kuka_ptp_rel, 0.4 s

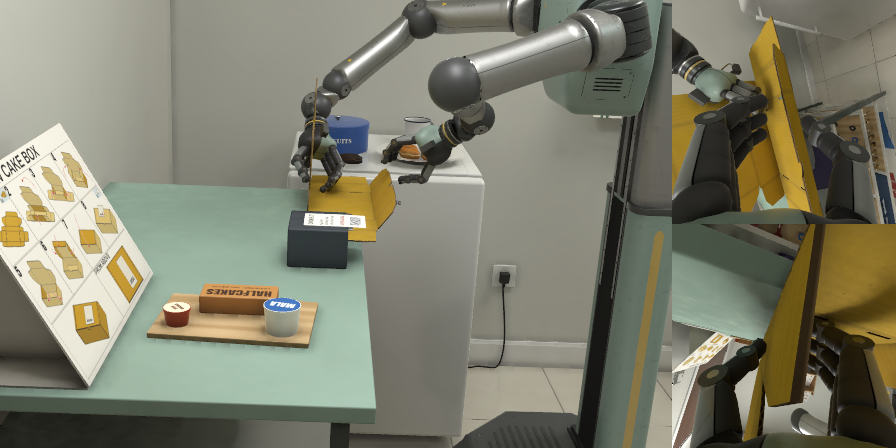R joints 87 31 -128 67 -4 48 -46, 632 -82 39, -4 80 -60, -93 -25 -27, 40, tips 0 -30 145, 23 24 144, 0 28 147, -23 28 147. L joints 75 22 -110 127 -29 -72 122, 445 -71 77, 68 -41 -61, -52 31 -79, 39, tips 0 29 145, 23 -27 147, 0 -27 147, -23 -27 147. Torso joints 802. Base. Camera 637 1938 559, -2 -95 -30, -100 1 4

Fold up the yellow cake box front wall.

R: PTP_REL {A1 0.08, A2 0.03, A3 -0.01, A4 0.15, A5 -0.03, A6 -0.10, A7 0.01}
R: GRIP(38.0)
L: PTP_REL {A1 3.06, A2 -0.86, A3 -2.21, A4 -3.61, A5 2.45, A6 3.72, A7 0.44}
L: GRIP(32.4)
L: SET_thumb({thumb_x 0.0, thumb_y -5.6, thumb_z -1.2})
L: SET_index({index_x 0.0, index_y 3.3, index_z -0.6})
L: SET_middle({middle_x 0.0, middle_y 3.6, middle_z -0.7})
L: SET_ring({ring_x 0.0, ring_y 3.6, ring_z -0.7})
